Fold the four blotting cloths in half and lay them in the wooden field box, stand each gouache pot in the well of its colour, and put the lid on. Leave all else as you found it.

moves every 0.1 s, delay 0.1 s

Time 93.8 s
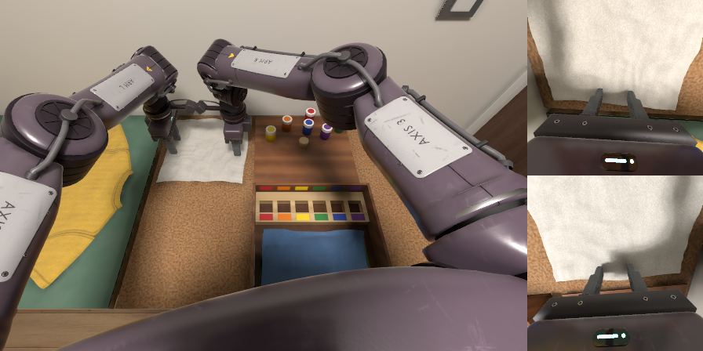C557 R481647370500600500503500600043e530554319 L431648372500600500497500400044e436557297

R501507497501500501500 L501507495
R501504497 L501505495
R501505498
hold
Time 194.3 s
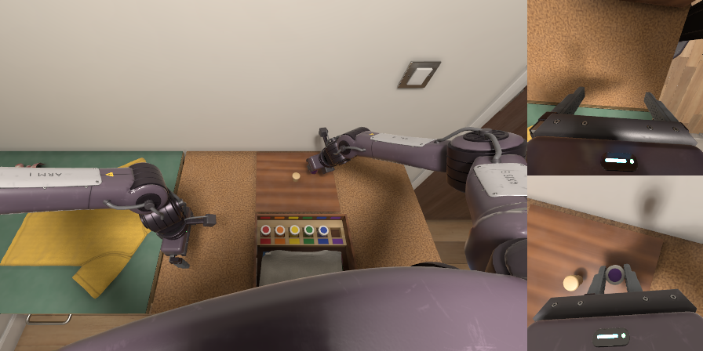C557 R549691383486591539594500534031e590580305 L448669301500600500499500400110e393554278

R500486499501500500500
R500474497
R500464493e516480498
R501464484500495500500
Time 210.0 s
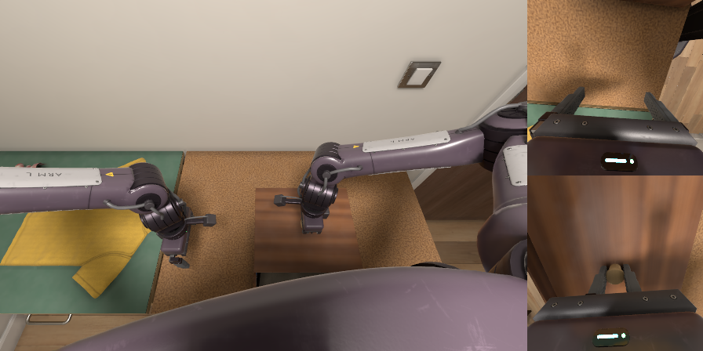C557 R531675313500600501501499600029e596569306 L448669301500600500499500400110e393554278

R500502468
R499504470
R500508473
R500509482
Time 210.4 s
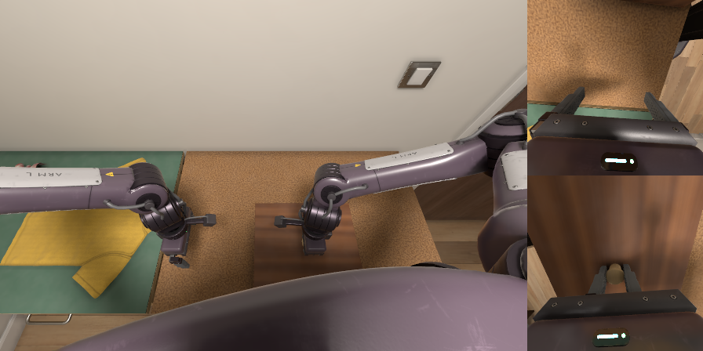C557 R531677300500600501500499600029e596571305 L448669301500600500499500400110e393554278

R500508492
R500504497
hold
hold
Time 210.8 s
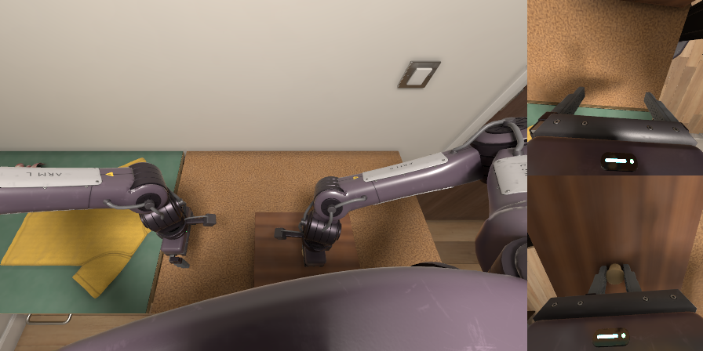C557 R531680297500600500500500600029e596573305 L447669301500600500499500400110e393554278

hold
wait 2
R499499501
hold
hold
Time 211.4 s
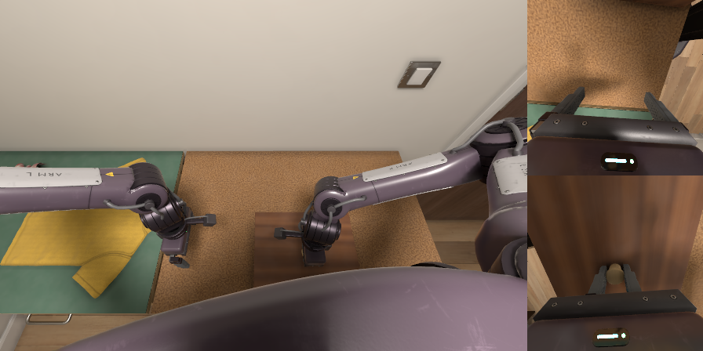C557 R531680297500600500500500600029e596573305 L448669301500600500499500400110e393554278

hold
R499500499
R500502499
R500503499
R500502499
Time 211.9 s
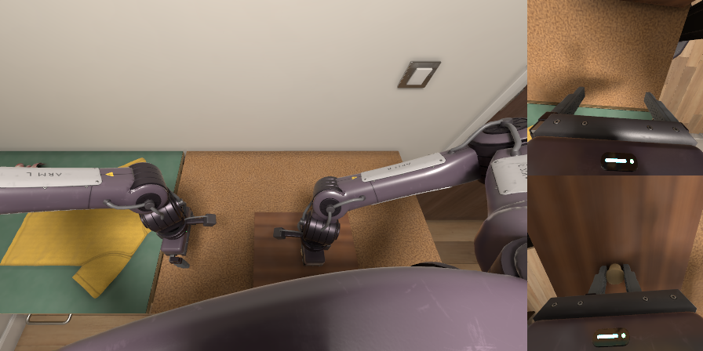C557 R531681297500600500500500600029e596573305 L448669301500600500499500400110e393554278

R500501499
R500501499
R500501499
R500501499
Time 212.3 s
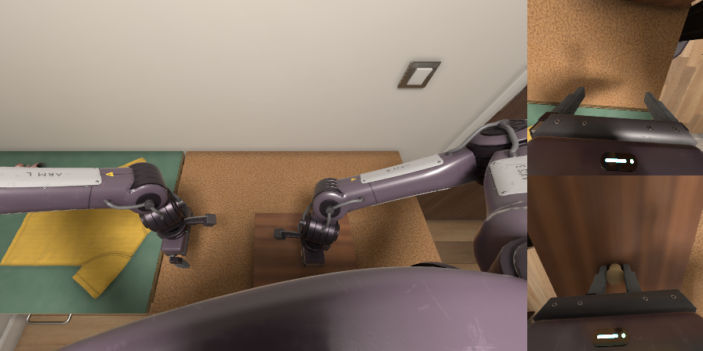C557 R531683297500600500500500600029e595574305 L448669301500600500499500400110e393554278

hold
R499501499
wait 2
R499502499
R499504499
R500506499
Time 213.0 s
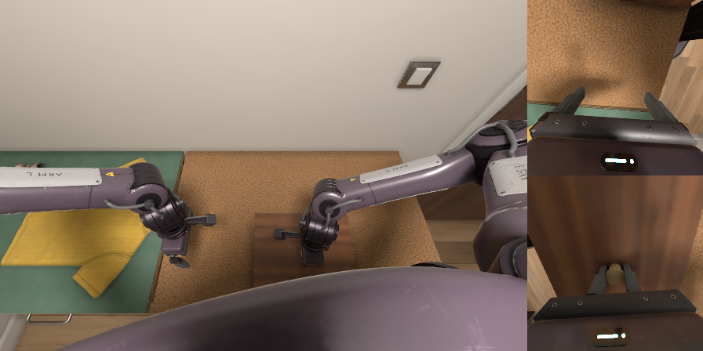C557 R531683297500600500500500600029e595574305 L447669301500600500499500400110e393554278

R500508499
R500509499
R500509499
R500509499
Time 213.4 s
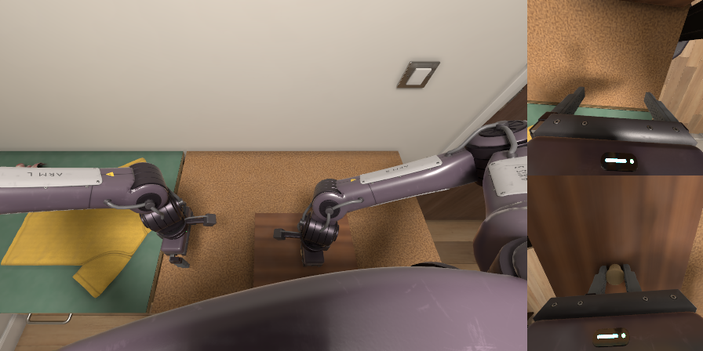C557 R531684298499600501500499600030e595575306 L447669302500600500499500400110e393554279

R500508499500500499500
hold
hold
R500509499
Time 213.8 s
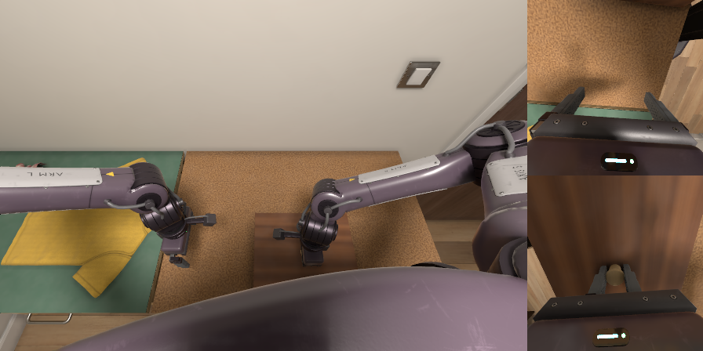C557 R531684298500600500500500600029e595575306 L447669302500600500499500400110e393554279

R500511499
R500512499
R500513499
R500514499
R500515499
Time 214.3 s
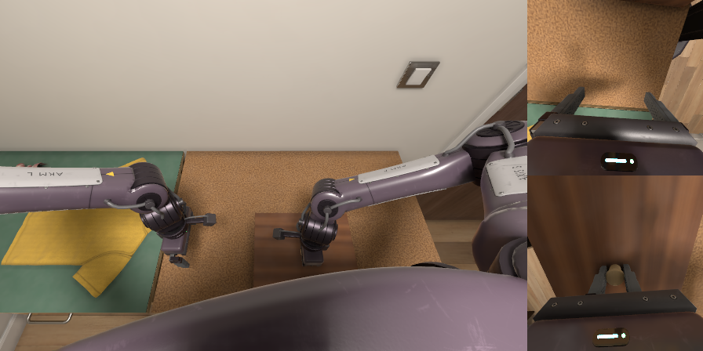C557 R531684298500600500500500600029e594575307 L447669302500600500499500400110e393554280

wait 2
R500513499
R500510499
R500506499
R500503499
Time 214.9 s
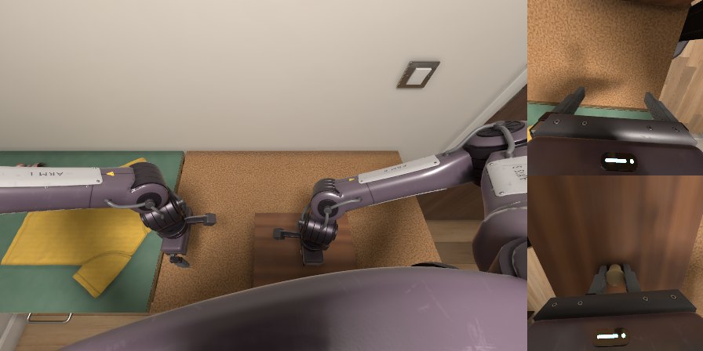C557 R531683298500600500500500600029e595575306 L447669302500600500499500400110e393554279

R500501499e497499502
R500499499e497497503
hold
hold
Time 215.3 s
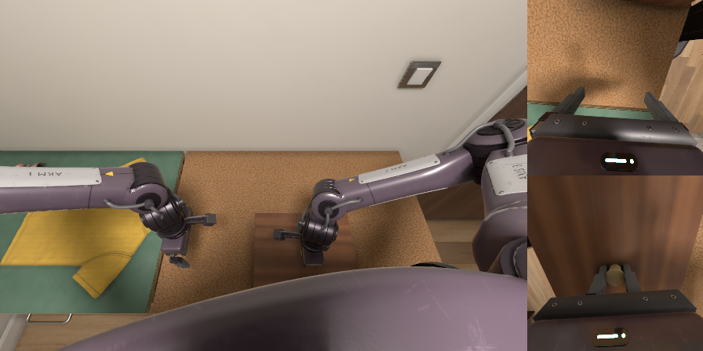C557 R531683297500600500500500600029e594574306 L448669301500600500499500400110e393554278

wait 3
R501500498
hold
hold
R500501499500500500519
hold
hold
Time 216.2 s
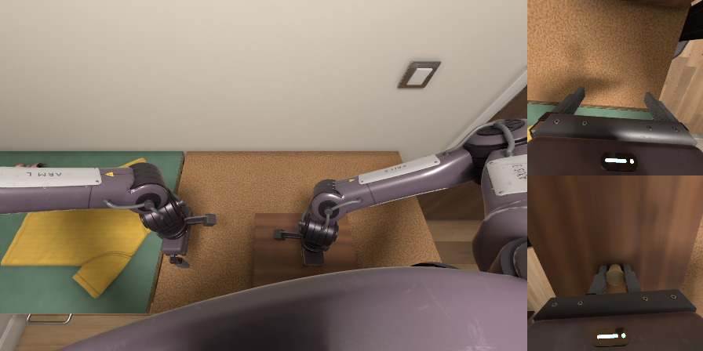C557 R531684297500600500500500600031e594574306 L448669301500600500499500400110e393554278

hold
hold
hold
hold
